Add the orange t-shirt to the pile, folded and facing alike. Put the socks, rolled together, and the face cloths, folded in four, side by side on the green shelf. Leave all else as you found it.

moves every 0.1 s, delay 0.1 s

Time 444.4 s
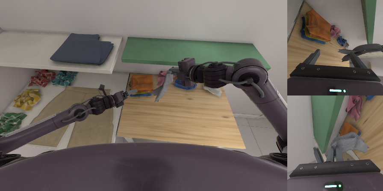C558 R536600349455558568532582452005e620589258 L484639340567545559562422488099e381588252 E500558

L509497496511511507500
L509496496511511507500
L509496496511511507500
L510496496511510507500
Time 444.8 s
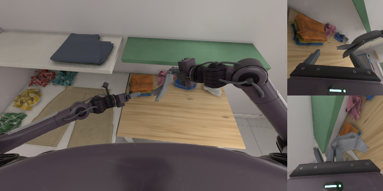C558 R536600349455558568532582452005e620589258 L488638339572542554566433465099e381588254 E500558

L510497496510510507500
L509496497510510507500
L508497497510510506500
L508497496509510506500
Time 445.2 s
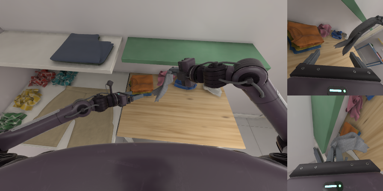C558 R536600349455558568532582452005e620589258 L492636338576542550565448445099e382589257 E500558

L509498496509509506500
L509498497509509506500
L508498497509509506500
L507497497509508506500
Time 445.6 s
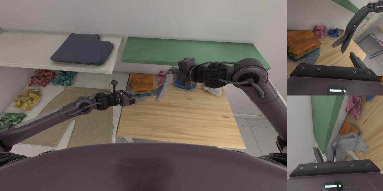C558 R536600349455558568532582452005e620589258 L496636336579543544560463429099e383589260 E500558

L508498496508508505500
L508498496507508505500
L507498497507507505500
L507498498507507505500
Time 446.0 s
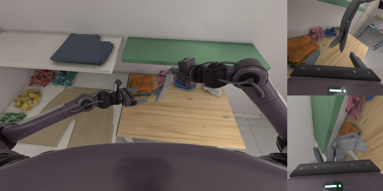C558 R536600349455558568532582452005e620589258 L500635335581544540553477418099e385590262 E500558

L506499497507507504500
L506499497507506504500
L506499497506506504500
L505498498505506503500
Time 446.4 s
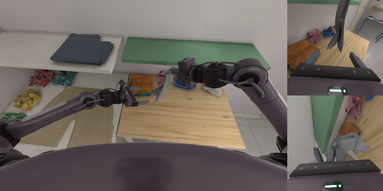C558 R536600349455558568532582452005e620589258 L503635335581545536545490411099e386590265 E500558

L504499498505505503500
L504499498505504503500
L503499498
hold
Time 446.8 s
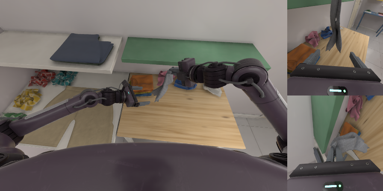C558 R536600349455558568532582452005e620589258 L505634334582547533538499408099e387590267 E500558

hold
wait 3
L499500499
L498500499
hold
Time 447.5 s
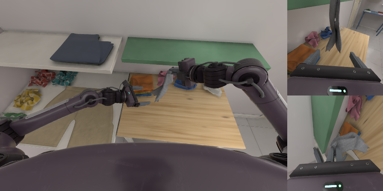C558 R536600349455558568532582452005e620589258 L505634334582547533538500407099e387590267 E500558

hold
hold
L504504502500501501509
L509510505
L513513508
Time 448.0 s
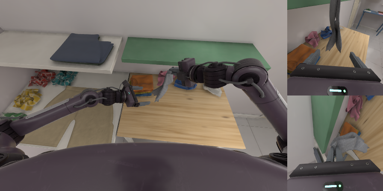C558 R536600349455558568532582452005e620589258 L505635335582547533537500407099e388591268 E500558

L515515510
L518517510
L520517509
L521516509
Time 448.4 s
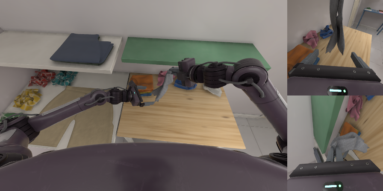C558 R536600349455558568532582452005e620589258 L512642339582547532537500407108e395596273 E500558

L521515509
L521514509
L520512508
L517510505
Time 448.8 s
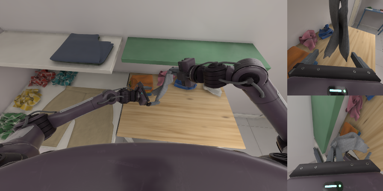C558 R536600349455558568532582452005e620589258 L522649344582547532537500407108e404602278 E500558

L513507503
L507503501
hold
L499499499
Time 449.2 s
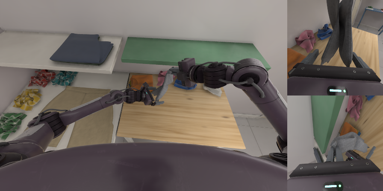C558 R536600349455558568532582452005e620589257 L528653346582548532537500407108e410604280 E500558

L499499499501500500483
hold
L499500499500500500500
hold
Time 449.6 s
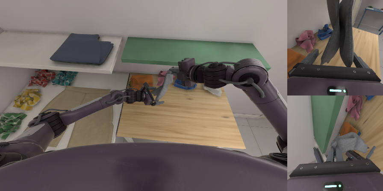C558 R536600349455558568532582452005e620589257 L528653346582547533537501407108e410604280 E500558

hold
hold
L499499499500500500484
hold
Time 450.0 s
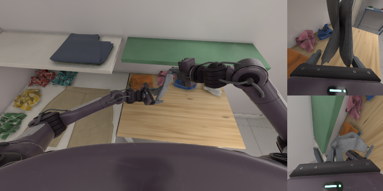C558 R536600349455558568532582452005e620589257 L528653346582547533537500407091e410604280 E500558

hold
hold
L499499499500500500484
hold
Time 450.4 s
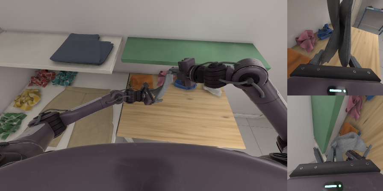C558 R536600349455558568532582452005e620589257 L528653346582548533537500407075e410604280 E500558

hold
hold
L500499499500500500484
hold
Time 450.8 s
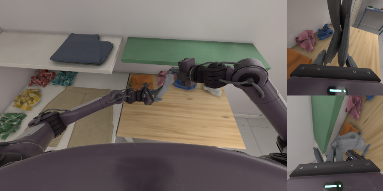C558 R536600349455558568532582452005e620589257 L528653346582548533537500407059e410604280 E500558

hold
hold
L499499498500500500487
hold
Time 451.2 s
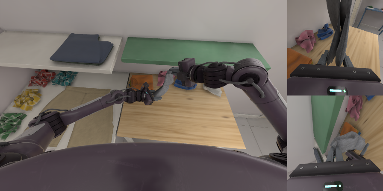C558 R536600349455558568532582452005e620589257 L528653346582548532537500407043e410604280 E500558

hold
hold
hold
hold
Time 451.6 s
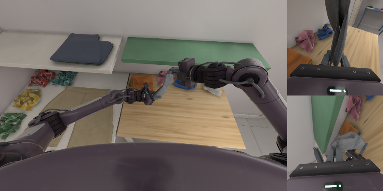C558 R536600349455558568532582452005e620589257 L528653346582548532537500407030e410604280 E500558

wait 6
L499499499500500499489
L499498500
L500498500
L500498499
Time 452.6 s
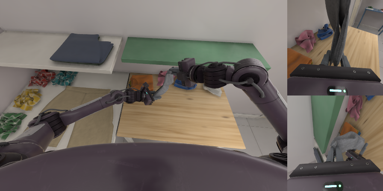C558 R536600349455558568532582452005e620589257 L528653346582547532537500407030e410604280 E500558

hold
L499499499501500500490
hold
hold
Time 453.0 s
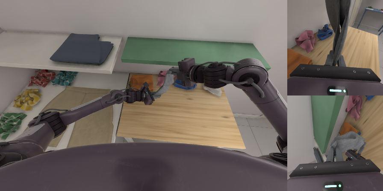C558 R536600349455558568532582452005e620589257 L528653346582547533537500407009e410604280 E500558

L499499499500500500495
L499499499500500500495
hold
hold
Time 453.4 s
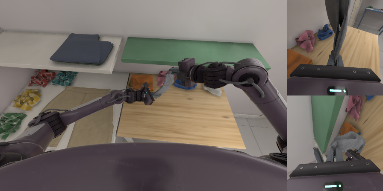C558 R536600349455558568532582452005e620589257 L528653346582547533537500407004e410604280 E500558

hold
L499499499500500500490
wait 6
R499499499500501500500 L501499499500500499500
R500498500500502500500 L501499500499500498500
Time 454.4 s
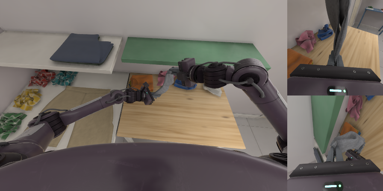C558 R536600349455558568532582452005e620589257 L528653346582547533537500407004e410604280 E500558

R500498500500502500500 L501499500499499497500
R500498500499503499500 L502499500499499496500
R500497499499503499500 L502499500499499496500
R501497500499503499500 L502498501499499496500
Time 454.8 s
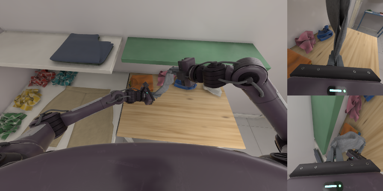C558 R537600350458558569531581450005e619589259 L529652346583544533538497407004e411605280 E500558

R501497500499503499500 L502498501499499496500
R500497500499504500500 L502498501499499495500
R500498500499504500500 L502498500499499495500
R500498500498504499500 L503499500499498495500
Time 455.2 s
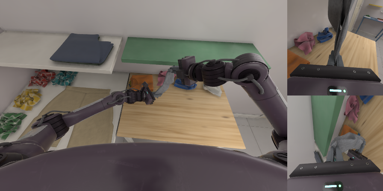C558 R537599350462560571528580447005e618589262 L530652347586539533539493408004e412606279 E500558

R500497501498504499500 L503498501499498495500
R499497501499504499500e497495513 L503498501498499494500
R500498501499504499500 L503498502498499494500
R500498500498504499500e498492513 L503498502498498494500
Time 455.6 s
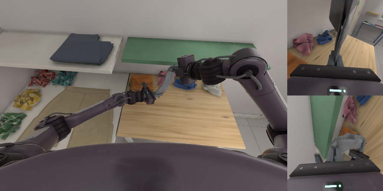C558 R537598351467562571526579444005e617588267 L532651348588533534540488409004e414608278 E500558

R499498500498504499500 L504497501496498493500
R499498501e500493509 L504498501494498492500
R498499501e502493504 L504498502493498492500
R499499501e501493503 L505498502491497491500
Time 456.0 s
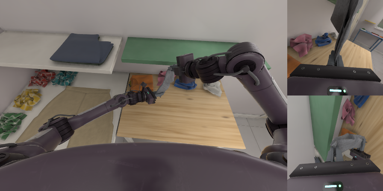C558 R538598352471564571524577441005e617585272 L534651349590526535541478411004e417610277 E500558

R498499501e501495503 L506497502490497490500
R497499502e500495504 L505497502490498490500
R496499502e500495504 L505497502490498490500
R497499502e500496504 L504498502489498490500
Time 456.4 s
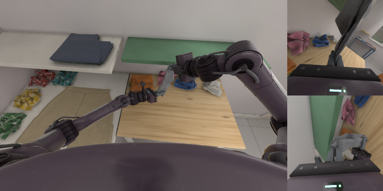C558 R537598353471564571524577441005e617582273 L537650351592518535540460417004e420613275 E500558

R497499501e499498504 L504498502489497490500
L503498501489497490500
R498499499 L501498500489498490500
L500499499487498491500
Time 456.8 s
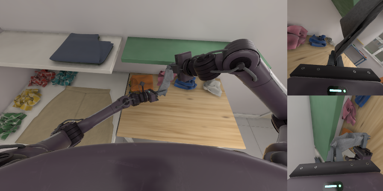C558 R536597354471564571524577441005e617581274 L539649352593510537535441427004e425616273 E500558

L499499499485498493500
R499500499 L499499499484499493500
R500501499 L499499499483499493500
R500502499 L499500499483498493500
